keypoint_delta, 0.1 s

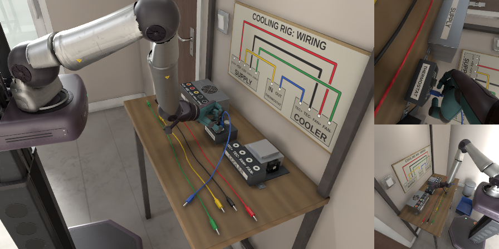R 137 599 835, 85 50 -18, 21 0 98, 13, tips 17 27 106, 17 66 108, 6 43 72, -10 41 62, -22 40 55. Base. Camera 660, 0 58 81, 100 0 0

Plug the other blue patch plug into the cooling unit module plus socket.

R499500500502500505500500496t500500500i500500500m500500502r500500503l501499504 B500500500
